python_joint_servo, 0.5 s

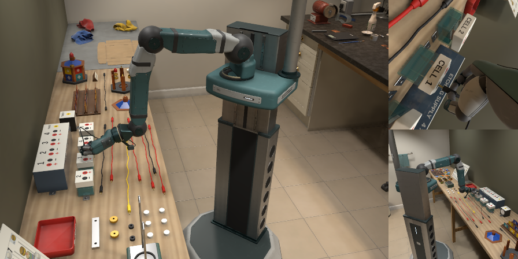R joints 40 73 101 -70 -79, 522 -430 104, 19 -93 -31, 98 20 0, 0, tips 18 34 107, 19 54 109, 7 45 62. Torso joints 828. Base. Camera 1353 645 947, -72 -47 -50, -55 83 1
arm.servo_j([0.702, 1.282, 1.756, -1.218, -1.379])
arm.gripper.move(0.000)
arm.move_thumb(0.018, 0.034, 0.107)
arm.move_index(0.019, 0.054, 0.109)
arm.move_middle(0.007, 0.045, 0.062)
torso.move(0.828)
base.move(0.000, 0.000, 0.000)

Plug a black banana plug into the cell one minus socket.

arm.servo_j([0.704, 1.318, 1.730, -1.225, -1.379])
arm.move_thumb(0.021, 0.058, 0.091)
arm.move_index(0.025, 0.030, 0.089)
arm.move_middle(0.007, 0.045, 0.063)
